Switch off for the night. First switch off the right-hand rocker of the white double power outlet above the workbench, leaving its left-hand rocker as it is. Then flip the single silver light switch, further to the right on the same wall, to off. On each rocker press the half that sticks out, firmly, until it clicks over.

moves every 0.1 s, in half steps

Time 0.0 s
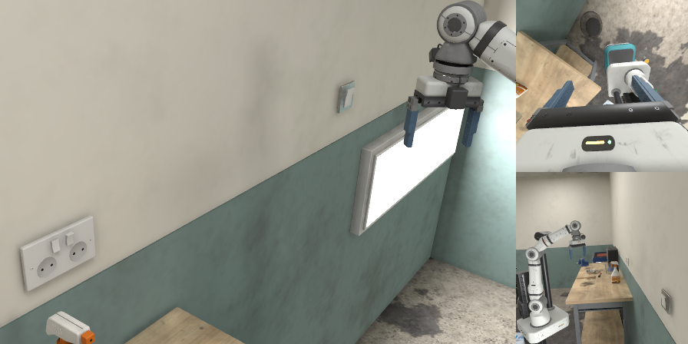C524 R590599514500600500599500516110e656585467

hold
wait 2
Re507488495
Re510480492
R500502500e512476491
Re512474491
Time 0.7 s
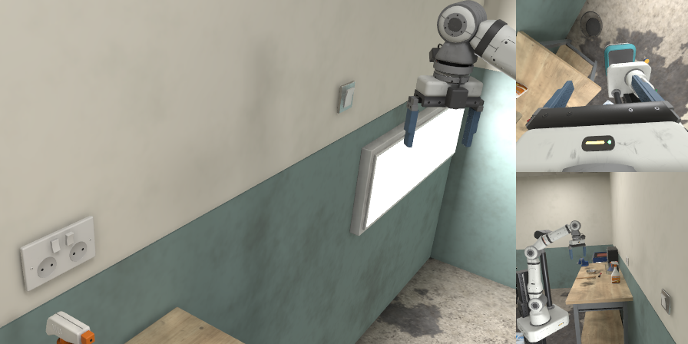C524 R590599514500600500599500516110e657582465

Re512470491
Re514466491
Re514462491
Re514460491
Re512460491
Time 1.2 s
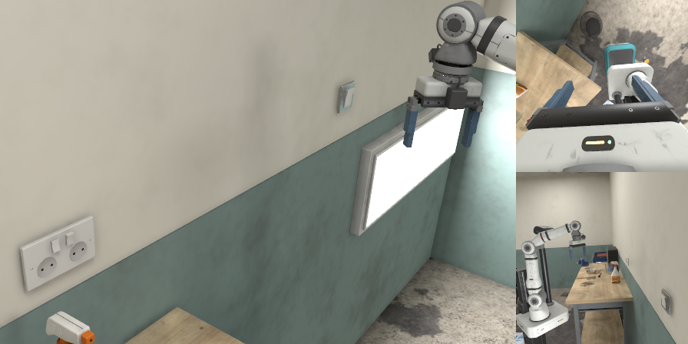C524 R590599514500600500599500516110e661572463

Re512460491
Re510460492
Re509460495
Re509460495
Re507460495
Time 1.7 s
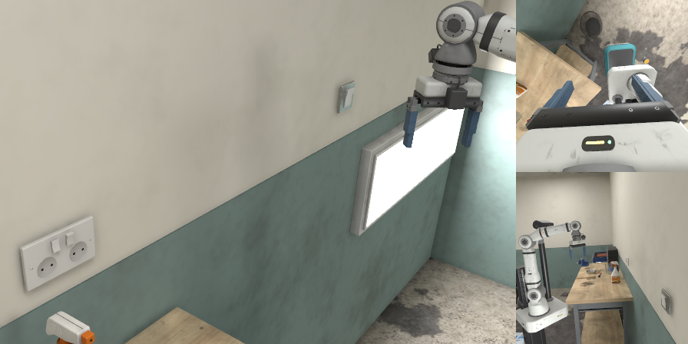C524 R590599514500600500599500516110e663561461

R500498500e507460495
Re505460496
Re505460496
Re503460497
Re504466499
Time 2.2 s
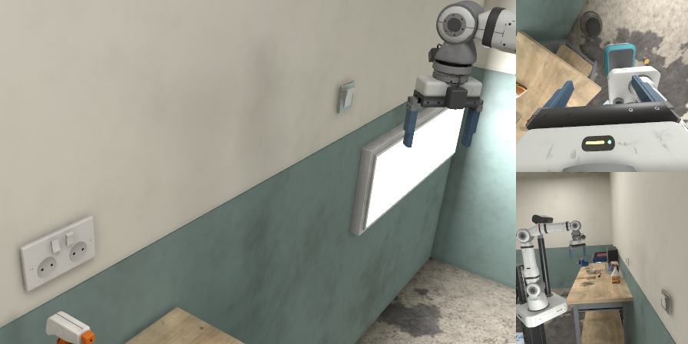C524 R590599514500600500599500516110e665551460

R498498501e502476499
Re500482500
hold
hold
hold
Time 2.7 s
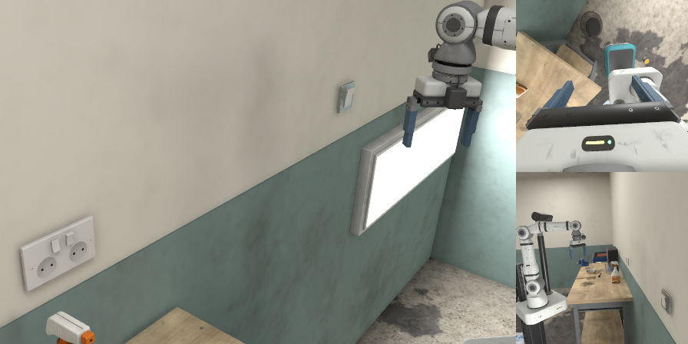C524 R590599514500600500599500516110e665547460

hold
hold
R468506489507494506460
R431514477513488512460
R408518467519484516460
R397518467522482519460
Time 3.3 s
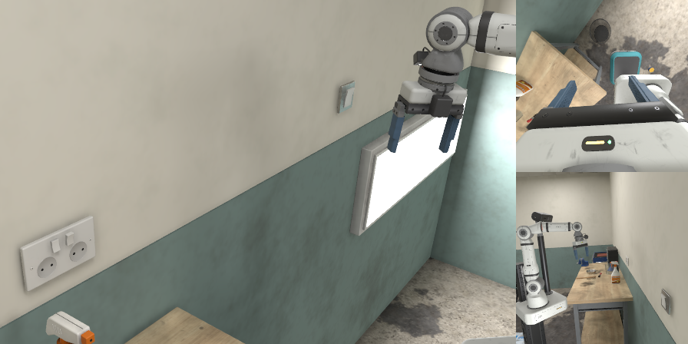C524 R578602510493599508597505524094e664547461

R394518463522480519460
R391520462522480519460
R391520462523480521460
R391520462523480521460
R393518462523480521460
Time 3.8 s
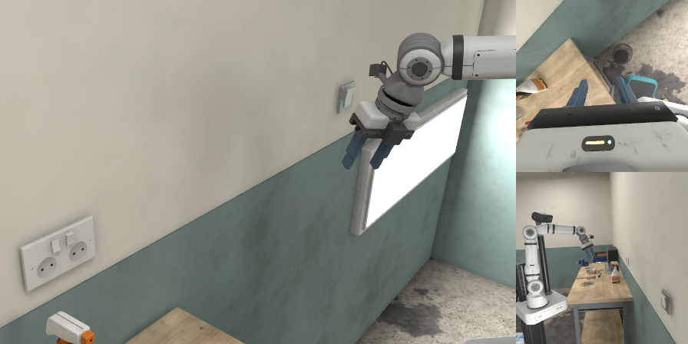C524 R552607501475594524590513542054e655547464

R391518462520480520460
R391518460520480520460
R391518460523480521500
R391516460523480521500
R391516460523480521500
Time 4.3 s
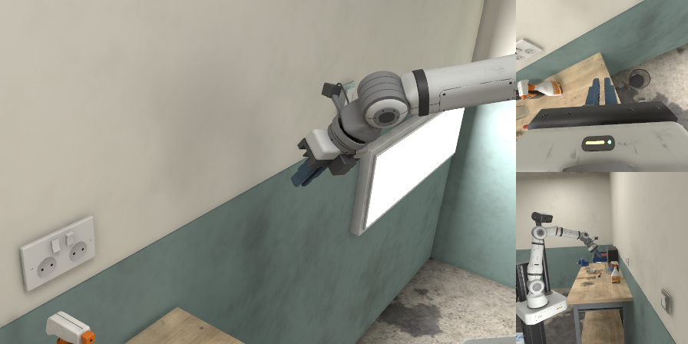C524 R520612489451579537576518562004e640549464

R391516462523480521500
R391516460523480521500
R393516460523480521500
R393514460523480521500
R393514460523480521500
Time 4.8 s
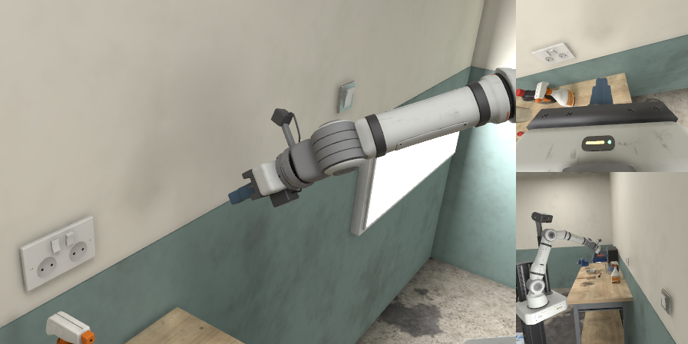C524 R491617478431561540560516578000e620555460

R392514458523480521500
R392514458523480521500
R392514458523480521500
R392514458523480521500
R397514460522480519500
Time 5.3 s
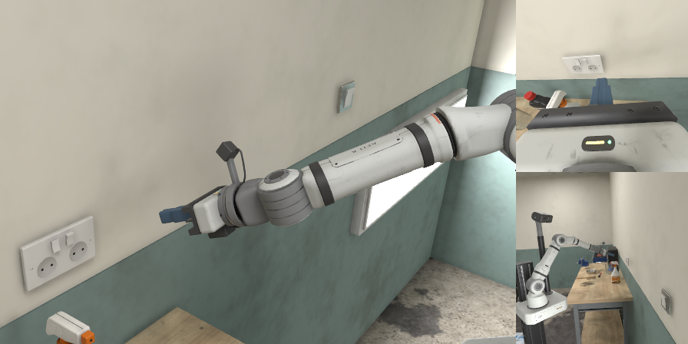C524 R462621466415539537542507590000e599568455

R409512464520482518500
R429508471516486515500
R459502483510492509500
hold
hold
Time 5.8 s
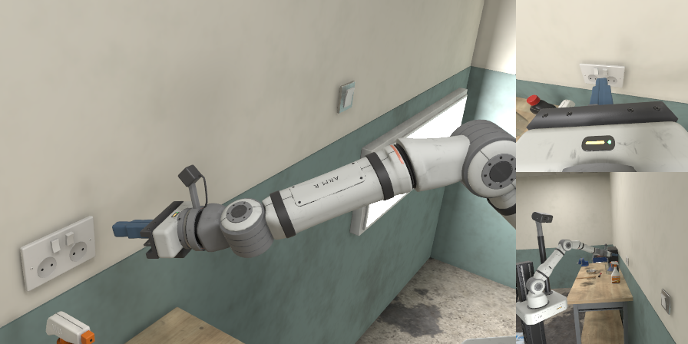C524 R447624460409526531533500595000e588578453

hold
hold
hold
R481518507
R460536513
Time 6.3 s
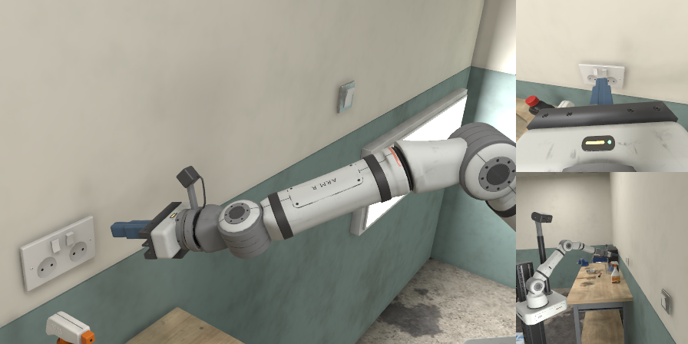C524 R445626461409526531533500595000e587580453

R443548520
R440544523
R447532523
R453522522
R463512516
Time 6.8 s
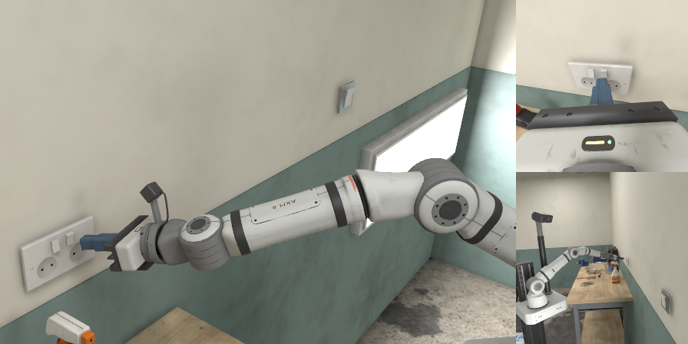C524 R430635467409526531533500595000e575596455

R475504514
R481500512
R481502512
R480504510
R481502507
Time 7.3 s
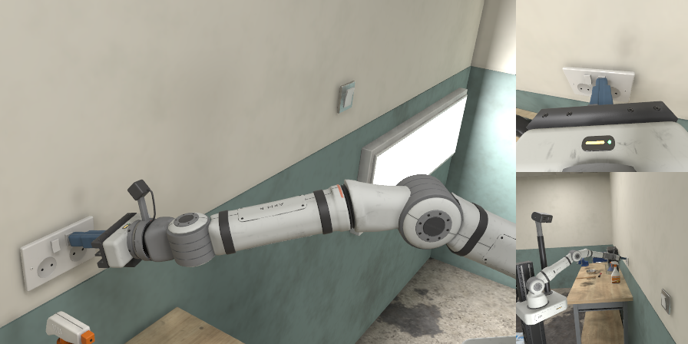C524 R425636469409526531533500595000e570604456

R487504505
hold
hold
R512504487
R542502471
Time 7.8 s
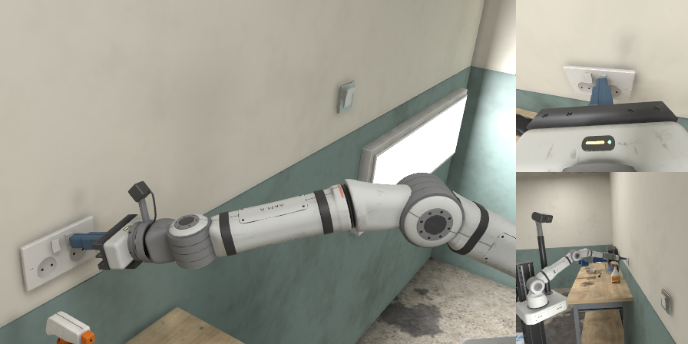C524 R427637468409526532533500595000e571603456

R578498470
R601490489500500500500
R602496521500502496500
R596498549499504492500
R588496569499506487500
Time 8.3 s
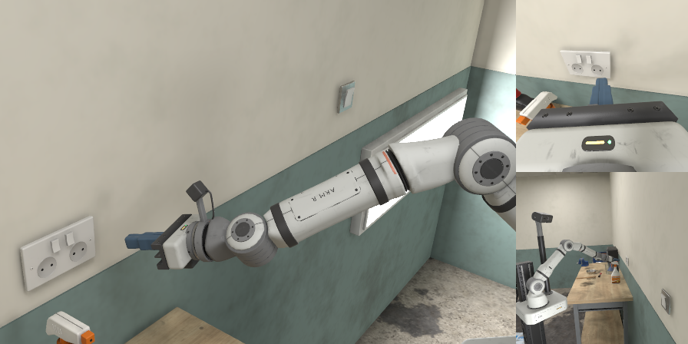C524 R450635470410528532534499594000e587579457

R582496580498508484500
R576498587497508482500
R572498592497510482500
R568496594498510484500
R565496593497508486500
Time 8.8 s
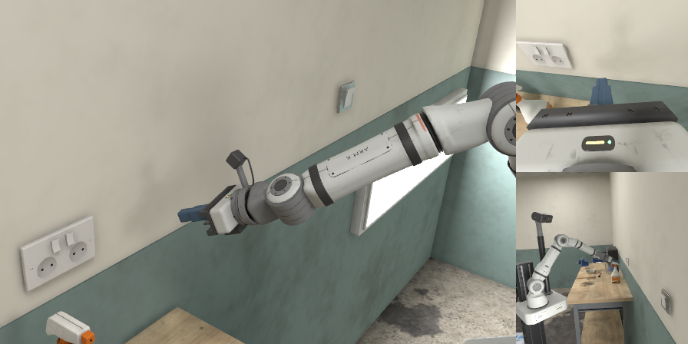C524 R470634493417542538540495591000e601567466

R565496593496508489500
R565496593496508491500
R565496591497508493500
R565496591495508493500
R565494593495508493500
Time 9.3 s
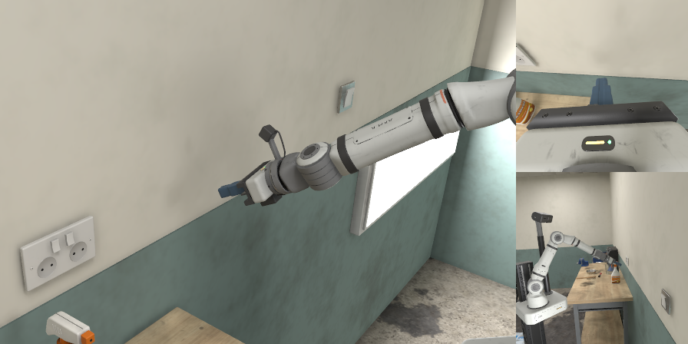C524 R489633520424550542546496589000e612560474

R565494593496508495500
R567496590494508496500
R564494589494508496500
R565494591495508498500
R565494591496508500500
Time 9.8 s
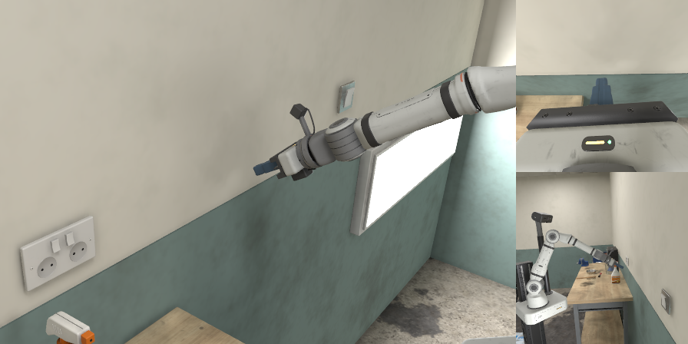C524 R507631544429554544552499585000e622556481

R565494591497508499500
R565494591498506501500
R565494591496506501500
R565494591496508501500
R562492590497508503500
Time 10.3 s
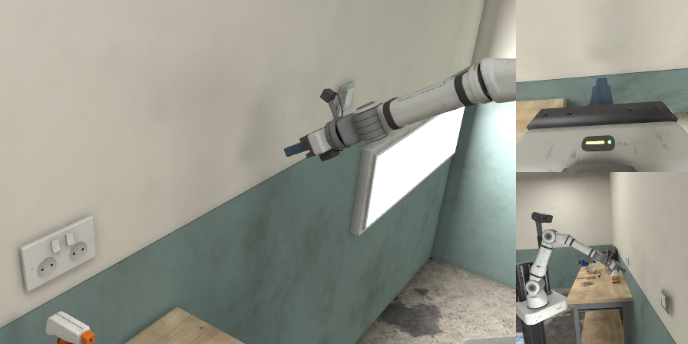C524 R524629569431555547557502582000e629555488

R562492590497508503500
R563492592499506503500
R565492591500506504500
R565492591502508506500
R563490592502508506500
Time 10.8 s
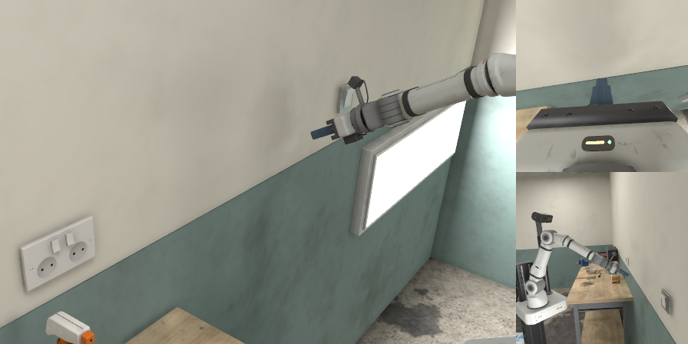C524 R541627593431552551562505578000e633556496

R563490592502506506500
R563490592505506507500
R565490591505508507500
R565490591505508507500
R563490592507506506500
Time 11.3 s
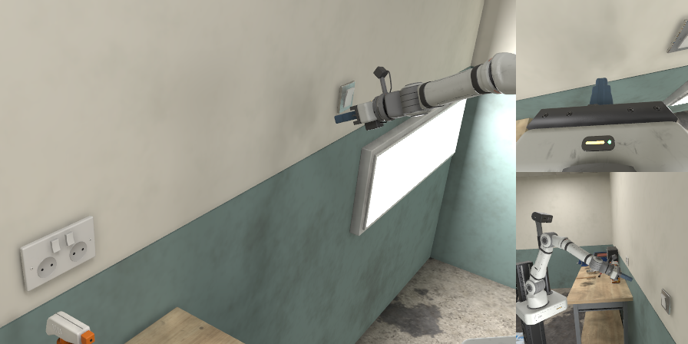C524 R558625618431546557566507575000e637560508

R563490592509506507500
R563490592509508507500
R563488592509508507500
R563488592511506506500
R565490591513506506500
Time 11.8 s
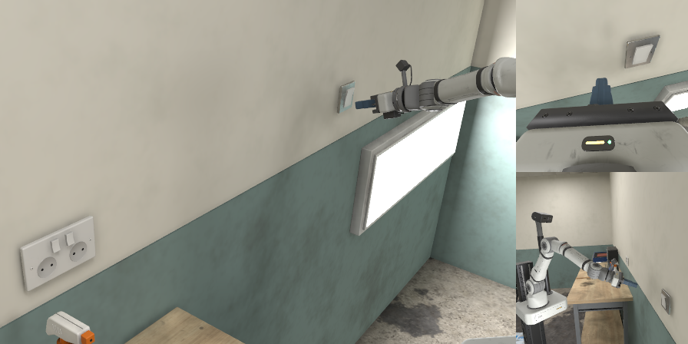C524 R576622643432536564570504571000e641567521

R565490591513506506500
R561488588513506506500
R555490575512506504500
R542492559510504503500
R524494534505502502500
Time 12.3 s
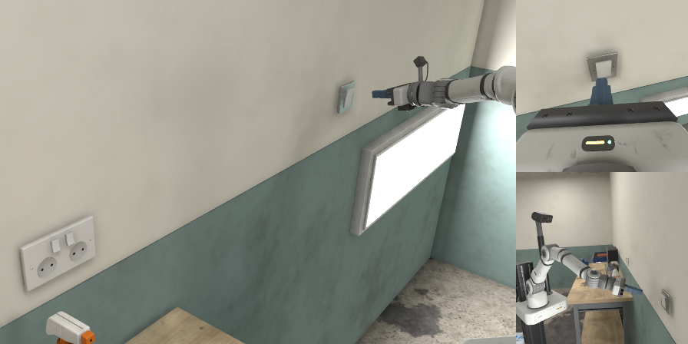C524 R589620663434527570573500569000e646577534

hold
hold
hold
hold
hold
R482512520
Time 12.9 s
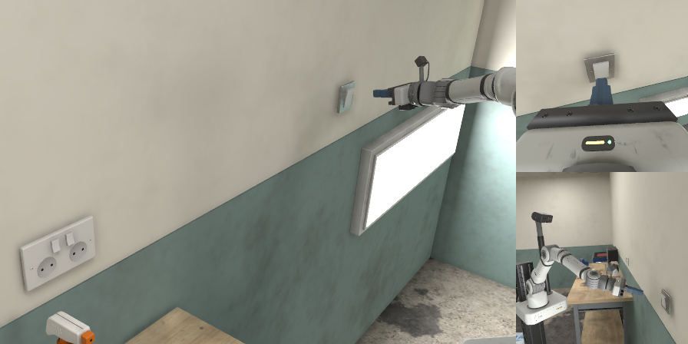C524 R590620664434526570573500568000e646578535

R463522542
R450530553
R453522550
R462510536
R471506526
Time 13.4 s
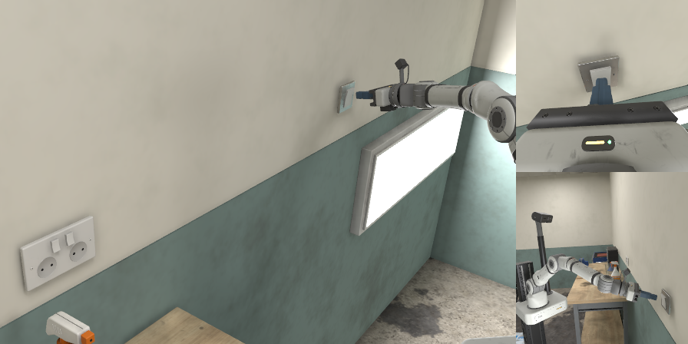C524 R579625676434527570573500569000e640594545

R476504520
R479502517
R482500515503500501500
R482502515
R487504511
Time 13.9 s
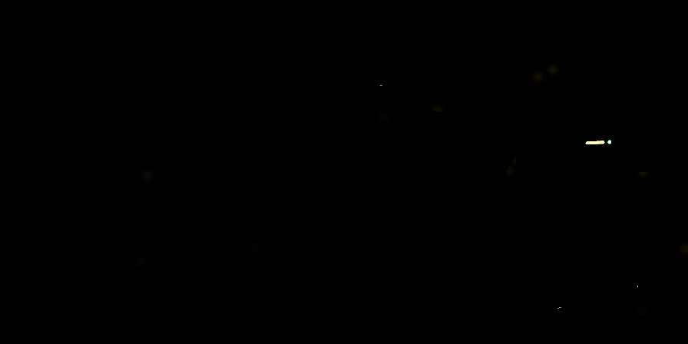C524 R574626679434526570573500569000e637602549

hold
hold
R511504496500502500500
R536506478500502500540
R563504459499502498540
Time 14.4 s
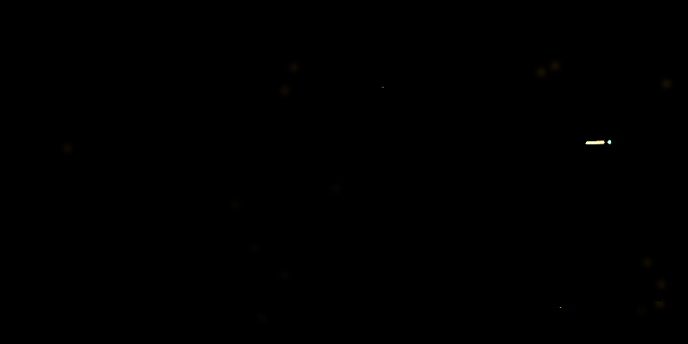C524 R577627678434526570573500568000e639596547

R577494445500500500540
R577498445500500500540
R571504449499500498540
R559502458497500499540
R544498468498500501540
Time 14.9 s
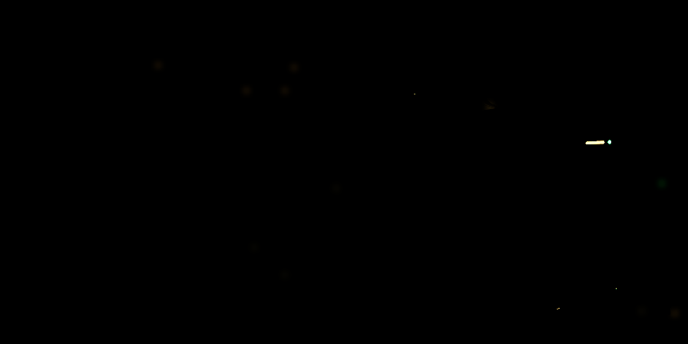C524 R596627664434526571573500568036e649580536

R523500483500500500540
R507502495500498500540
R500500500500498500540
R500500500500500500540
R502498499500500500538
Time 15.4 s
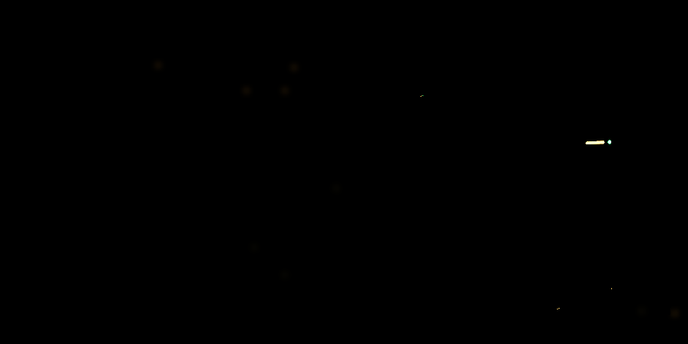C524 R599627662434526570573500568077e650578535

hold
R500500500
hold
hold
hold
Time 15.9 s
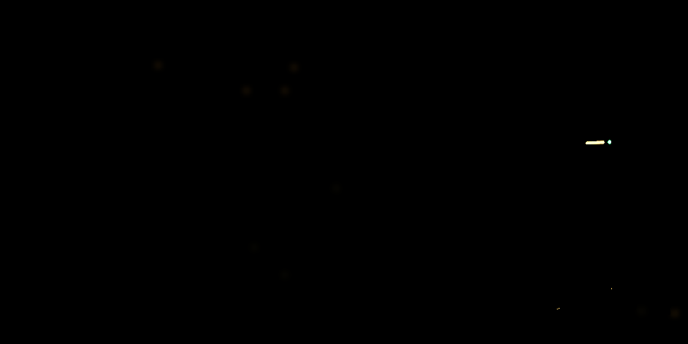C524 R599627662434526570573500569110e650578535

hold
hold
hold
hold
hold
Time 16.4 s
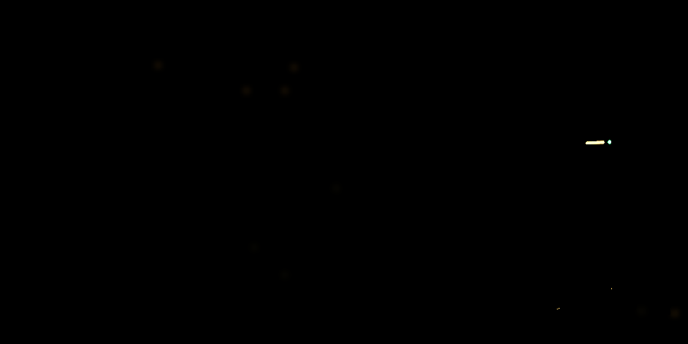C524 R599627662434526570573500569110e650578535

hold
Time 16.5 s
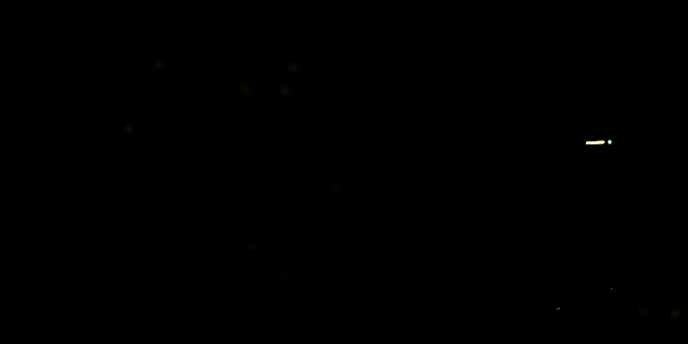C524 R599627662434526570573500569110e650578535

hold
hold
hold
hold
hold
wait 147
done
